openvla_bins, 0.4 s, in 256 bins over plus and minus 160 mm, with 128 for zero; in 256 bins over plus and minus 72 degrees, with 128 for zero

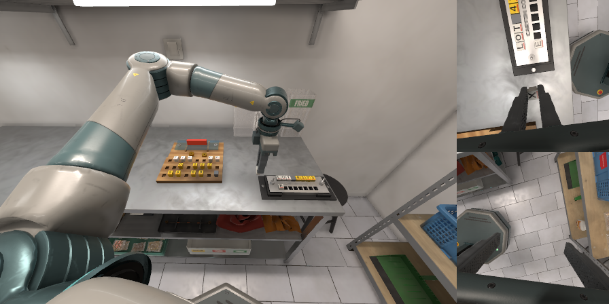R 571 254 184, 0 76 65, 91 27 -31, 128. L 123 60 587, -1 75 66, -2 66 -75, 20. Base. Head 24 41. Camera 551, 0 -75 -66

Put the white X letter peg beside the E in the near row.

128 128 128 128 128 128 255 195 158 131 128 128 128 0 128 128 128 128 128
